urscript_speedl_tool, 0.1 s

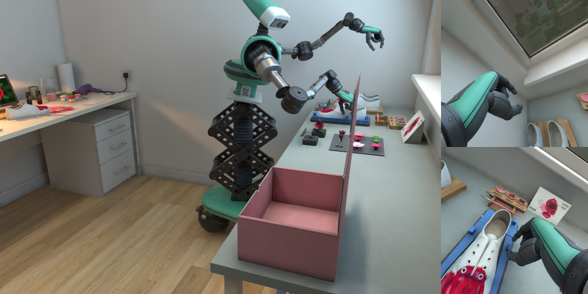R 651 460 1797, 11 98 18, 91 -3 -41, 13, tips 15 27 125, 15 67 126, 6 42 71, -10 41 64, -21 39 58. L 859 154 2027, 35 94 -3, -93 35 11, 13, tips 15 -27 124, 15 -67 125, 6 -43 74, -10 -40 66, -21 -39 60. Base. Camera 519, -1 34 94, 100 2 0

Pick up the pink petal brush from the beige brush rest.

speedl(in_tool([0.020, 0.000, -0.113, 0.00, 0.00, 0.00]), a=5) # right
rq_move(223) # right
set_thumb([0.000, 0.000, 0.000]) # right
set_index([0.000, 0.000, 0.000]) # right
set_middle([0.000, -0.001, 0.011]) # right
set_ring([0.000, 0.000, 0.000]) # right
set_little([-0.003, 0.001, 0.009]) # right
speedl(in_tool([0.000, 0.000, 0.000, 0.00, 0.00, 0.00]), a=5) # left
rq_move(219) # left
set_thumb([0.000, 0.000, 0.000]) # left
set_index([0.000, 0.000, 0.000]) # left
set_middle([0.000, 0.000, 0.000]) # left
set_ring([0.000, 0.000, 0.000]) # left
set_little([0.000, 0.000, 0.000]) # left
set_base([0.000, 0.000, 0.00])
